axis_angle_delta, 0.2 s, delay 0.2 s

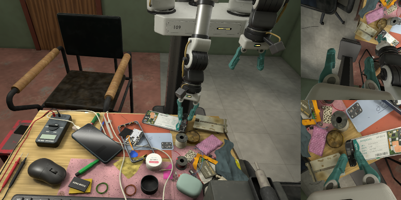R 503 -88 806, 36 -10 -93, -28 -96 -1, 17. L 467 80 991, 0 0 -100, 0 -100 0, 72. Camera 1057 -209 1310, -78 -1 -62, -3 100 2

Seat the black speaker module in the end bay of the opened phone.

right position: 0.1 0.0 -0.6; rotation: 0.01 0.02 -1.00 0.4; gripper: 1.4
left position: 0.0 0.0 0.0; rotation: 0.09 -1.00 -0.03 0.1
